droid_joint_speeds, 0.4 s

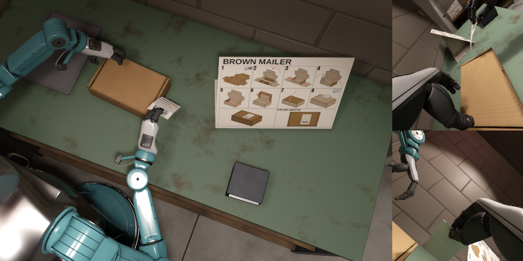R joints -1 38 -28 129 124 32 -100, 480 -178 1000, 84 17 -51, 50 10 86, 0, tips 16 40 124, 21 52 125, 4 50 125. L joints 54 15 -35 88 49 -82 -21, 565 71 970, 9 4 -100, -52 85 -2, 64, tips 15 -8 124, 21 -86 125, 4 -87 125. Torso joints 330. Base. Camera 178 -479 2173, 25 13 -96, 48 -87 0

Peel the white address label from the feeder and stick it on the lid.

[0.51, -0.70, -0.53, -0.36, 0.02, 0.36, -0.53, 1.00, -0.003, 0.002, -0.002, 0.000, 0.000, 0.000, -0.001, 0.004, 0.001, 0.00, 0.00, 0.00, 0.01, 0.00, -0.01, 0.01, 0.33, 0.000, 0.000, 0.000, 0.000, 0.000, 0.000, 0.000, 0.000, 0.000, -0.002, 0.000, 0.000, 0.000]
